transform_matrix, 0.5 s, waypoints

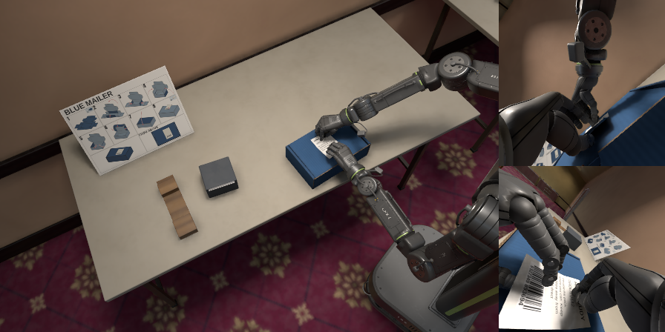R 637 45 853, 20 20 -96, 69 67 28, 0, tips 11 39 101, 19 40 105, 3 40 103, -10 43 102, -23 44 92. L 561 65 864, 73 -22 -64, -62 18 -76, 18, tips 13 -23 104, 17 -54 105, 3 -53 105, -10 -52 102, -23 -54 91. Base. Camera 201 771 2112, 39 -32 -87, -74 -67 -9
right matrix: -0.698 0.687 0.202 0.637 0.716 0.669 0.199 0.045 0.002 0.284 -0.959 0.853; gripper: 0.000; thumb: 0.011 0.039 0.101; index: 0.019 0.040 0.105; middle: 0.003 0.040 0.103; ring: -0.010 0.043 0.102; little: -0.023 0.044 0.092
left matrix: -0.284 -0.618 0.733 0.561 -0.959 0.184 -0.216 0.065 -0.001 -0.764 -0.645 0.864; gripper: 0.018; thumb: 0.013 -0.023 0.104; index: 0.017 -0.054 0.105; middle: 0.003 -0.053 0.105; ring: -0.010 -0.052 0.102; little: -0.023 -0.054 0.091
base: 0.000 0.000 0.000

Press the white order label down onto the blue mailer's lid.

right matrix: -0.697 0.690 0.196 0.636 0.717 0.668 0.196 0.043 0.004 0.278 -0.961 0.847; thumb: 0.016 0.066 0.085; index: 0.016 0.023 0.096; middle: 0.004 0.033 0.100; little: -0.023 0.045 0.092
left matrix: -0.284 -0.619 0.732 0.557 -0.959 0.184 -0.216 0.066 -0.001 -0.764 -0.646 0.867; gripper: 0.017; thumb: 0.013 -0.024 0.104; middle: 0.003 -0.054 0.105; ring: -0.010 -0.055 0.102; little: -0.023 -0.057 0.091
